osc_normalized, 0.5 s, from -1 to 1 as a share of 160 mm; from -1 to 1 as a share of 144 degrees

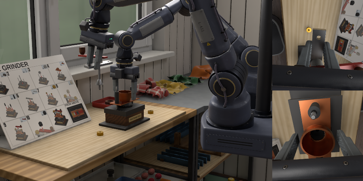R 501 46 126, 0 -1 -100, -99 16 0, 73. L 515 274 283, 20 -3 -98, 97 -17 20, 21. Base. Camera -208 1578 520, 39 -90 -22, -92 -40 0

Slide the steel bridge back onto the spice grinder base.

[-0.015, -0.059, 0.354, 0.000, 0.000, 0.017, 0.35, -0.002, -0.062, 0.005, 0.000, 0.000, 0.000, 0.99, 0.000, 0.000, 0.000]
